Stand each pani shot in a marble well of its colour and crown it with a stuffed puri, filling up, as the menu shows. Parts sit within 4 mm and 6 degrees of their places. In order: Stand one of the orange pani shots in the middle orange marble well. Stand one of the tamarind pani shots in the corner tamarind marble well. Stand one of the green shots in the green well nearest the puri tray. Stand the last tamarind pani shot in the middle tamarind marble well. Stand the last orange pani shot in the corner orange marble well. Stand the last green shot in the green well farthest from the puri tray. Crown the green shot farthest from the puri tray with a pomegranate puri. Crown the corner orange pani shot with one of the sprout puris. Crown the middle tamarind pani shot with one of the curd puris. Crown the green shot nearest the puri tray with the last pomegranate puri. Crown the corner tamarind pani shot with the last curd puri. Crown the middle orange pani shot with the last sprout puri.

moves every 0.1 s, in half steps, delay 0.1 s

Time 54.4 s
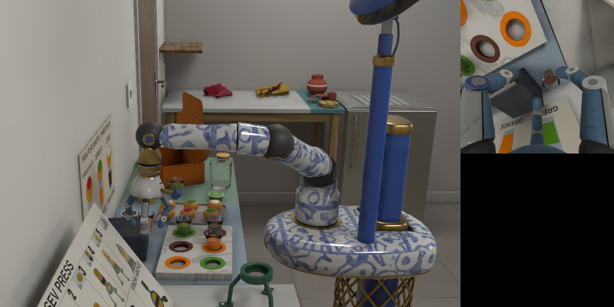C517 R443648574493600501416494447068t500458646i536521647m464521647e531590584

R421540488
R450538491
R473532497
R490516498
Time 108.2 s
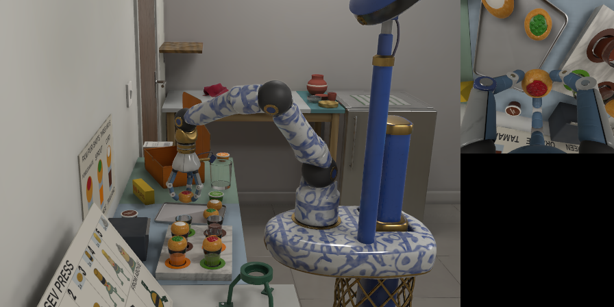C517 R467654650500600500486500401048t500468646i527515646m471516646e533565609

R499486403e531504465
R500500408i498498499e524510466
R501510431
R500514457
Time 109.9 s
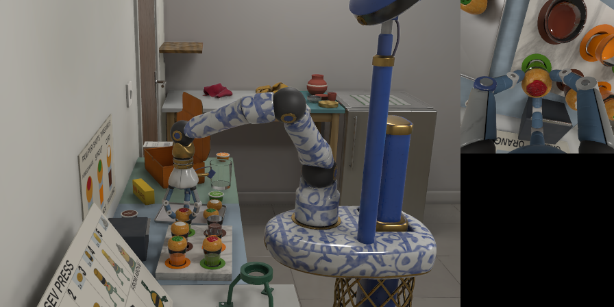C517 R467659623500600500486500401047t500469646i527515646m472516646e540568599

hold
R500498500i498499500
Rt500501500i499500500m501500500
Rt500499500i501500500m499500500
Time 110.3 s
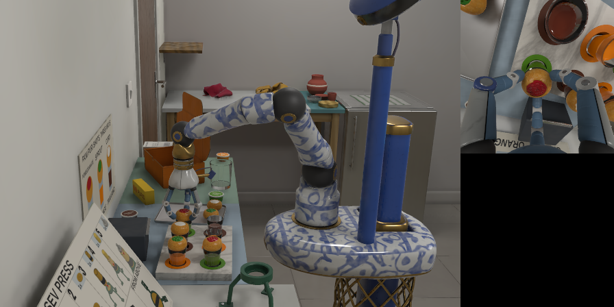C517 R467659623500600500486500401047t500469646i527515646m472516646e540568599

Rt500498500i501501500m498501500
Rt500497500i502501500m498501500
Rt500497500i502501500m497502500
Rt500497500i503502500
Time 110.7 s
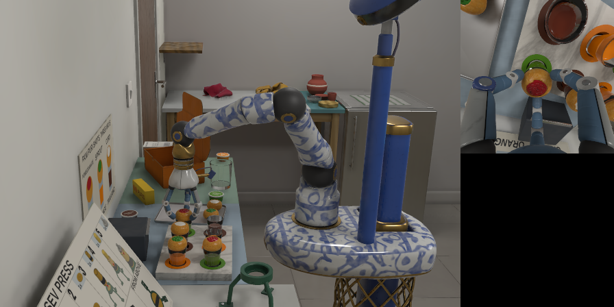C517 R467659623500600500486500401051t500466647i528516646m470517646e540568599

Ri503502500
Rt500498500
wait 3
R500484500t500496500i504502500m497502500e505500496
R501468504
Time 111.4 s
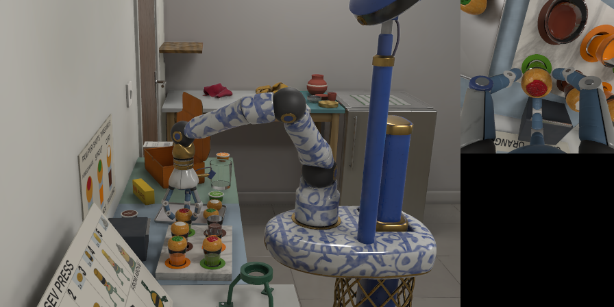C517 R467659623500600500486500401058t500463647i532518646m468518646e540568599

R511458525500506500500i503502500m497502500
R520456551500512500500
R530470575500516500500e511478525
R534490589500522500500e501484523
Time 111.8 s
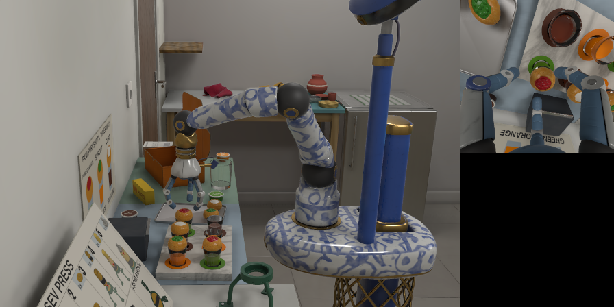C517 R469651629500600500481500402065t500459647i535520646m465520646e543565602

R534504592502526499500e494488524
R537508592502528499500e488492523
R537512592502528499500e484496522
R536516591500528500500e477498525
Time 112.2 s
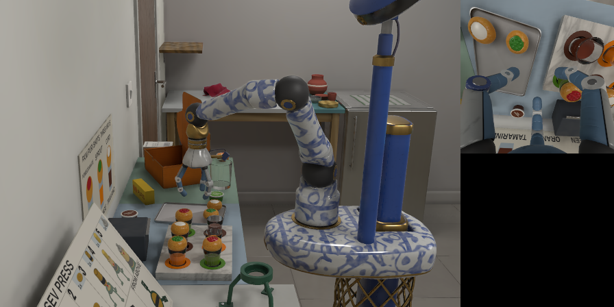C517 R477650649500600500463500407065t500459647i535520646m465520646e542562607

R534522589500528500500e471500528
R533528588502526499500e465502530
R532540580502520499500e458508531
R526548570502516499500
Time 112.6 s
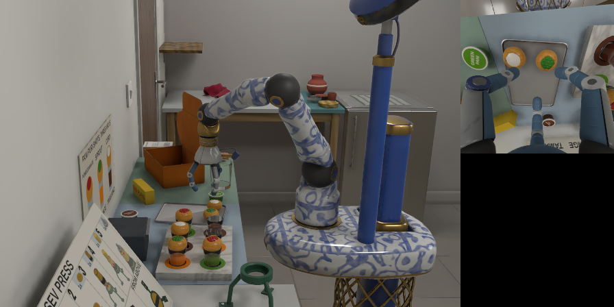C517 R485655669500600499445499417065t500459647i535520646m465520646e536561614

R518544545503510500500
R508534522
R502518506
hold
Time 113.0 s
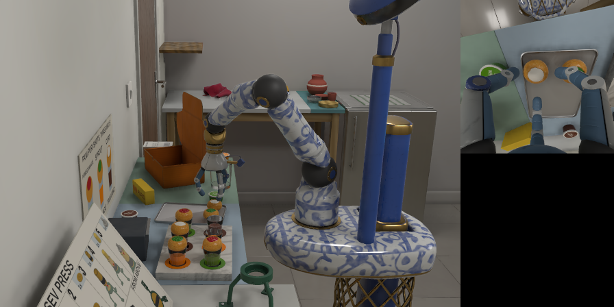C517 R489665679500600500438500421065t500459647i535520646m465520646e528563620

hold
hold
R500512500
R498524501
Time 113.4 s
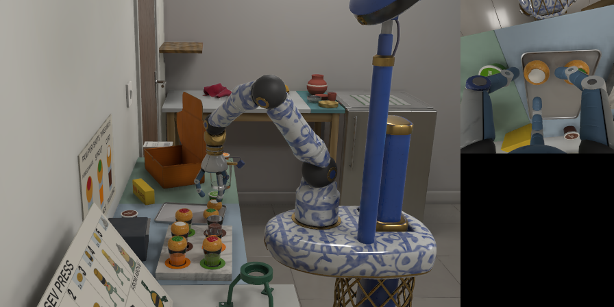C517 R489666679500600500438500421065t500459647i535520646m465520646e528563620

R497528503
R498528501t500503500i498499500m502499500
R500524500t500505500i496498500m504498500e483512499
R500518500t500505500
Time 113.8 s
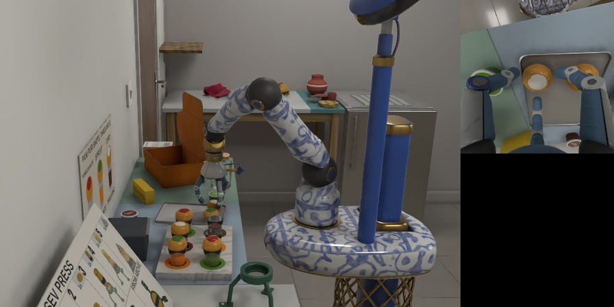C517 R488672680500600500438500421063t500461647i534520646m465520646e525565621

R500512500t500505500i496498500m504498500
R500506500t500505500i496498500m504498500
Rt500505500i496498500m504498500
Rt500505500i496498500m504498500
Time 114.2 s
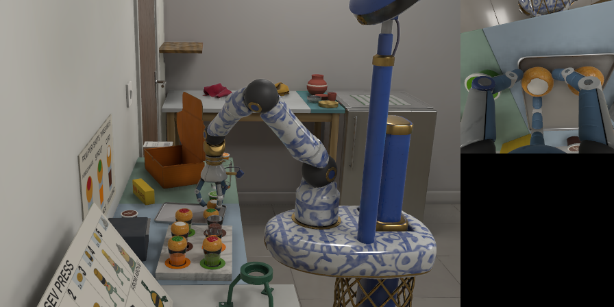C517 R488674680500600500438500421052t500467647i530517646m470518646e523567621

Rt500499500i501500500m504497500
Rt500499500i501500500m504497500
R500498500m504497500
R500486500m504498500
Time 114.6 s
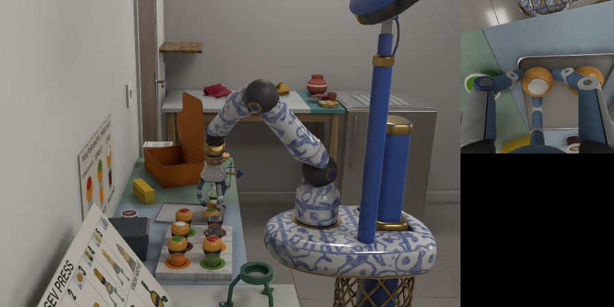C517 R488674680500600500438500421049t500467647i530518647m474515647e523567621

R502468499t500503499i496498499m502499499
R502442490e535482486
R502424475t500504499i496497499e550478475
R502424453m502499499e561478466
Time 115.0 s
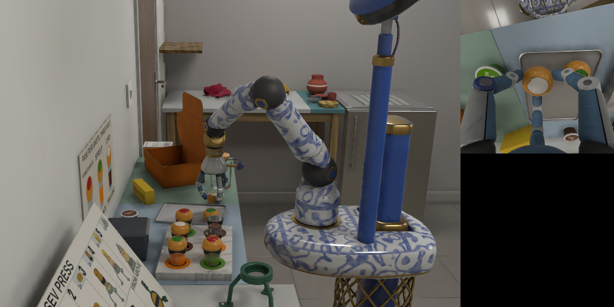C517 R489665678500600500438500421047t500468646i529518647m475514646e528564619

R502432435e565484459
R505448420499500498500e563492454
R504462410e558502450
R503478405e552510447
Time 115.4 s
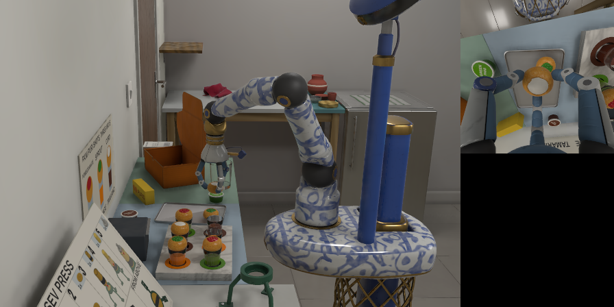C517 R489651663499600500438500421047t500468646i529517647m475514646e542560610

R503490402e549514450
R505498401e546516452
R505502401499500498500e544520457
R504506404e540522460
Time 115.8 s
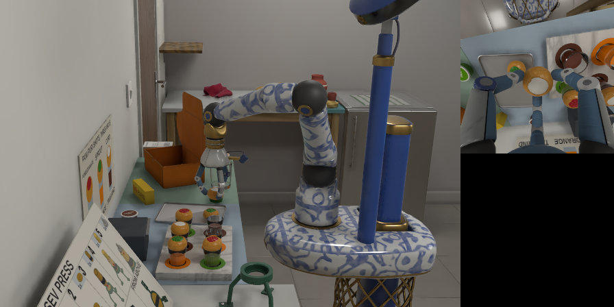C517 R490649641500600501438500421046t500469646i529517647m475514646e553563598

R502508411e535520464
R501512433e523514475
R500514460e511510488
R501510483i497499499
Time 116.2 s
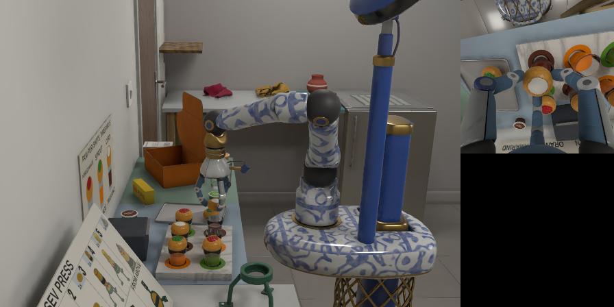C517 R490651625500600501438501421046t500469646i529517646m475514646e561568590

hold
hold
hold
R497510500
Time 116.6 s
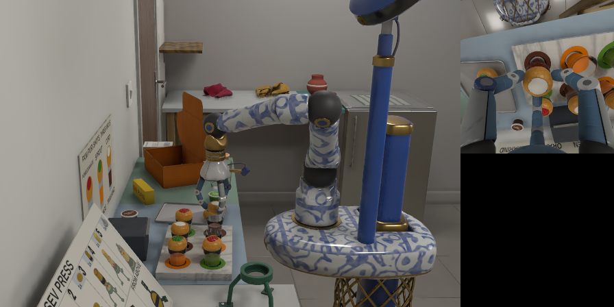C517 R491652623500600500438500421046t500469646i528517646m475514646e562568590

R494520500
R496524501
R498522501
R498518501
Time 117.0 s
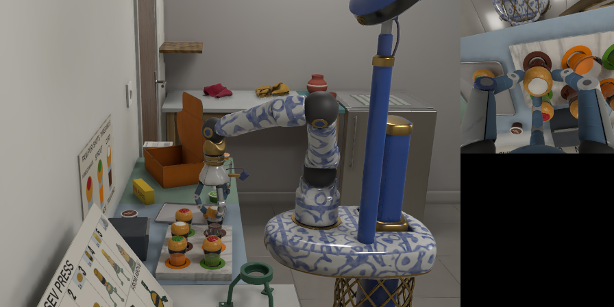C517 R490656623500600500438500421046t500469646i528517646m475514646e560569590

R500516500
hold
hold
hold
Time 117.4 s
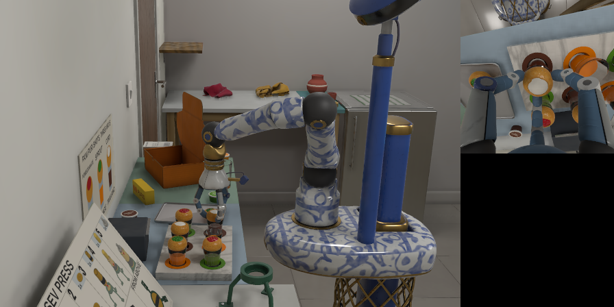C517 R490659623500600500438500421046t500469646i528517646m475514646e559569589

Rt500501500i498499500
Ri499500500m501499500
Rt500499500i501500500m499500500
Rt500499500i501501500m499501500
